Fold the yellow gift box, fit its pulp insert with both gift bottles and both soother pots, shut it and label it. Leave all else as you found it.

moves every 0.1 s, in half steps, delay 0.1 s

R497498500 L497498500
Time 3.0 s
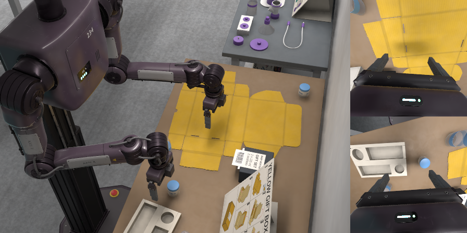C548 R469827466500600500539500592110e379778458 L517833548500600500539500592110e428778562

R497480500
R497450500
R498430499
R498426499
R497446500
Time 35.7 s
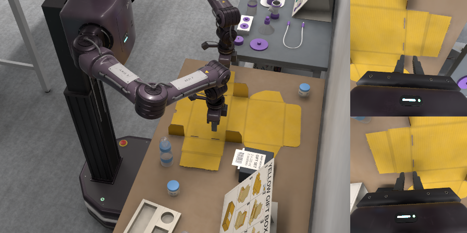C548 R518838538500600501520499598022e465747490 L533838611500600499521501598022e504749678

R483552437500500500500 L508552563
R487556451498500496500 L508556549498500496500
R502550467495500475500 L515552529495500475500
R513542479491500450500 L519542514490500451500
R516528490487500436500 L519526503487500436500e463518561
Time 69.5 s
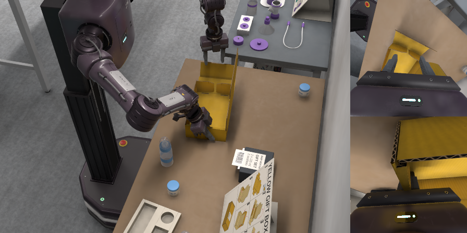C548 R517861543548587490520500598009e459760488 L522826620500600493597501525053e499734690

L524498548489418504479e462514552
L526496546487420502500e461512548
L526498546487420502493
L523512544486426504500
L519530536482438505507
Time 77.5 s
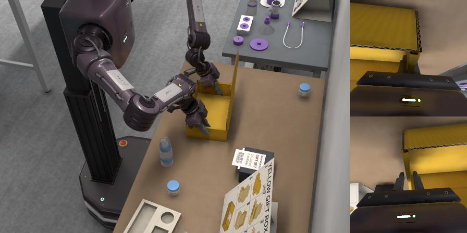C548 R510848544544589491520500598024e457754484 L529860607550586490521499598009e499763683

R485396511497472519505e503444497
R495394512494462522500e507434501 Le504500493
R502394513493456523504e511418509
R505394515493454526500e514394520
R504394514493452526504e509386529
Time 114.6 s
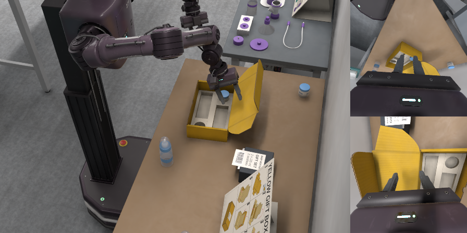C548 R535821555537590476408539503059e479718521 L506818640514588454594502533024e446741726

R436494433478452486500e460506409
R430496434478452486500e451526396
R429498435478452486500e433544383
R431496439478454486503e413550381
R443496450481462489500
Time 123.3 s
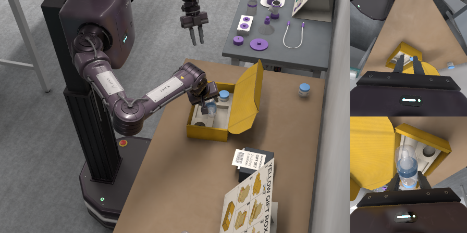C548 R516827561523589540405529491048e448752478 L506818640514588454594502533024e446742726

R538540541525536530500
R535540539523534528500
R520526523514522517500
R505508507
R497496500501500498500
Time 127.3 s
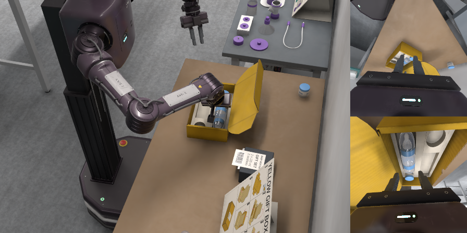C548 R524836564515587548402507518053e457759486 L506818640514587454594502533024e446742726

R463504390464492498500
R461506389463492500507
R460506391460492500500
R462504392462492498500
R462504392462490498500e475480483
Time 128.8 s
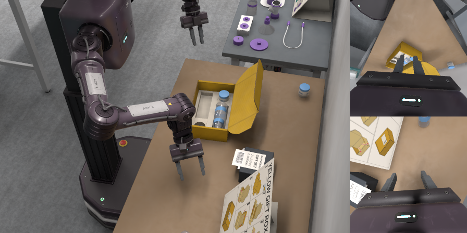C548 R494836476518585451402511482067e428746469 L506818640514588454594502533024e446742726

R465496395462492498500e448498492
R463496396462492498500e443494492
R466496399464492498503e435494496
R474502403470492498500
R483510410476494497500
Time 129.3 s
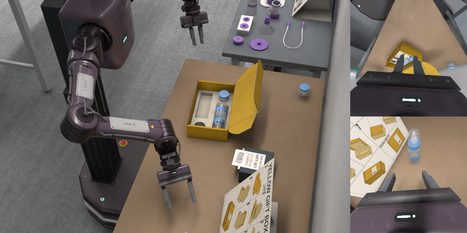C548 R485836447524563426404503472074e412745467 L506818640514588454594502533024e446742726

R496520422484496497500
R511528438e514512502
R515520468498498499500e514512499
hold
hold
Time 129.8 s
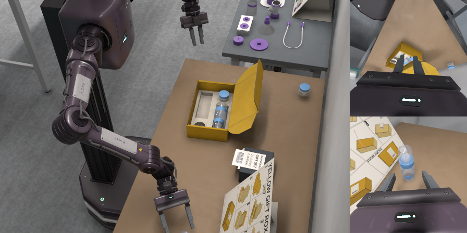C548 R484842428526553419405500469074e409747467 L506818640514588454594502533024e447742726

hold
R499498502
hold
R502500501
hold
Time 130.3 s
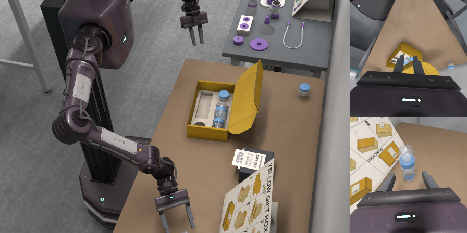C548 R484841428526553420405500469074e408747467 L506818640514588454594502533024e447742726

hold
hold
R502508489
R507518474
R509520471
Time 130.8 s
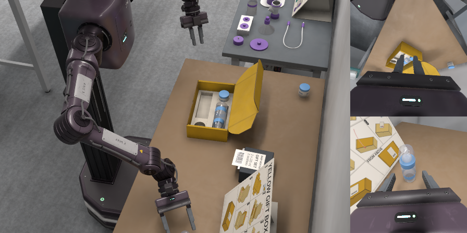C548 R485843426526553420405500469074e409747467 L506818640514588454594502533024e447742726

R509520471
R508518470
R505516473
R502508486
hold
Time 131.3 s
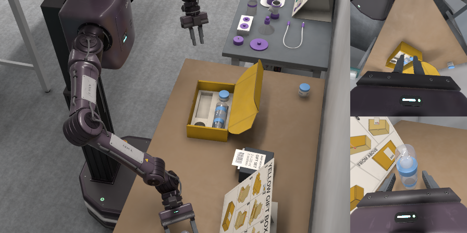C548 R488849418526553420405500469074e416750468 L506818640514588454594502533024e447742726

R499498502
R499498502499500502469
hold
hold
hold
hold
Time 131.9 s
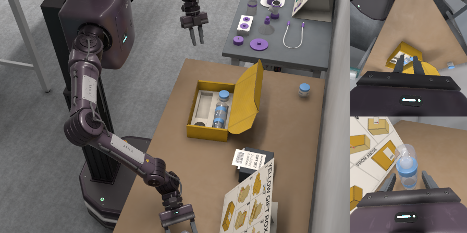C548 R488849418526553419405500469064e416750468 L506818640514588454594502533024e447742726

hold
hold
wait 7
R497450503
R499406510503500500500
R501402535511504499500
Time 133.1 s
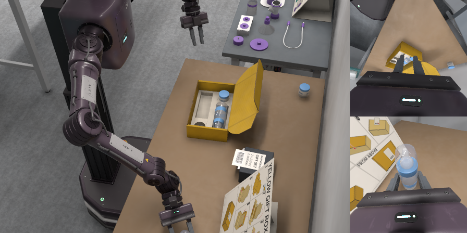C548 R488845418526553419405499469048e413748467 L506818640514588454594502533024e447742726

R504420565516506500500
R510444589521506503500
R514462603527508502500
R514472608529510504500
R514478611530510505500e568492501
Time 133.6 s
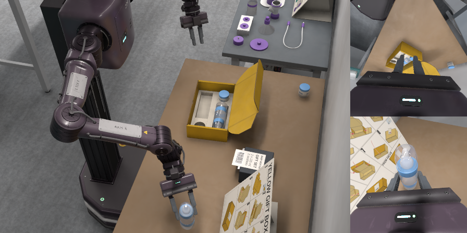C548 R490826437523567429404504473048e407744467 L506818640514588454594502533024e447742726

R512484614531510504500e567490503
R511488616531510504500e564492506
R511494616531510504500e569476510
R512498617531510504500e570462514
R514500618531510504500e569460518
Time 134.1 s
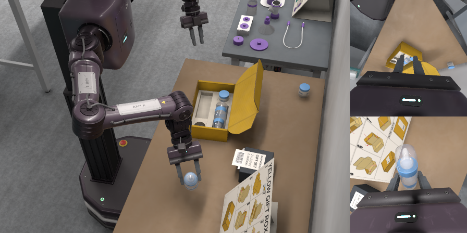C548 R494822468516585450402508483048e423740468 L506818640514588454594502533024e446742726

R512502620531508504500e562464520
R514502618531508504500e561460524
R512502617531510504500e559466527
R512500617531510504500e547478522
R511502618534508503500e543498521
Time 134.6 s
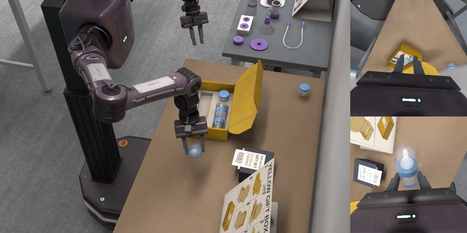C548 R499823500510596474401509494048e439730474 L506818640514588454594502533024e447741726

R515500619533508502500e541504520
R514500618533508502500e541508523
R514500618531508504500e540512521
R514500618531508504500e538516520
R515504617533508502500e535520520
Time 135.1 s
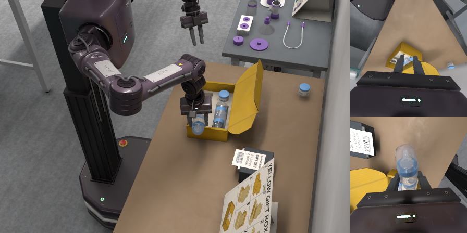C548 R503823532506600503400506504048e450731479 L506818640514588454594502533024e446742726

R515510617533510502500e536524523
R513516615533510502500e536532526
R515520614533508502500
R513526610530508502500
R513534610530508502500
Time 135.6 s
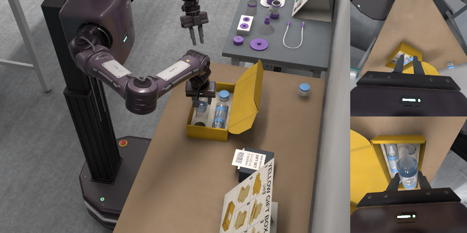C548 R507826564505595531401500513048e460738486 L506818640514588454594502533024e446741726

R513536610531508501500
R512534601528508501500e525548532
R508520560518506500500e517528523 Le507498498
Re505510507
R497498500 L497498497
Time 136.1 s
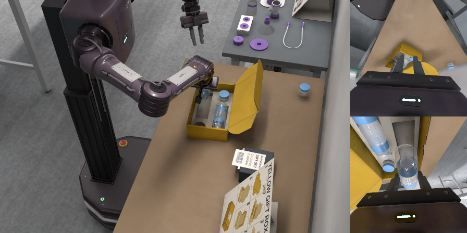C548 R511835590505585553402494519048e468751494 L506818641514588454594502533024e446742726

hold
R497504497
R498538496500502500500
R498572496498504499500
R498578496
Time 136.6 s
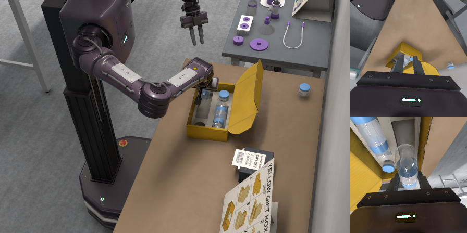C548 R511838590506585553402494520048e467753494 L506818640514588454594502533024e446742726

R496564499
R496546499
R496530499
R496514499
hold
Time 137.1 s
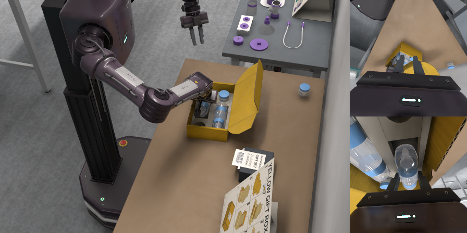C548 R511855589507585553402495521048e468761497 L506818640514588454594502533024e446742726

R497500497
hold
hold
R498498499
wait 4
R498498496
hold
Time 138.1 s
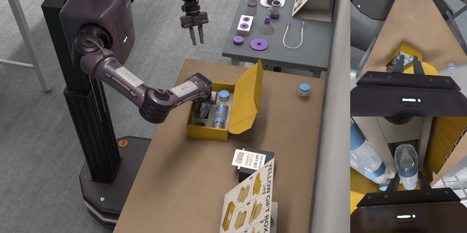C548 R511855589507585553402495521048e467762497 L506818640514588454594502533024e446742726

R498498499
hold
R497498500500500500510
R496498499500500500505
hold
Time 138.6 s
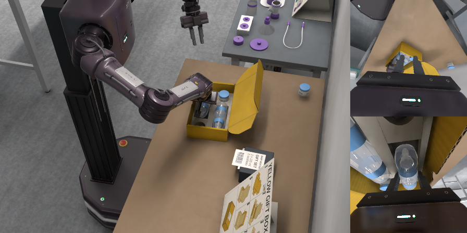C548 R511855589507585552402495521048e467762497 L506818640514588454594502533024e446742726

hold
R498500499
hold
hold
R498498499
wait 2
R498454499e501476493 L497474497
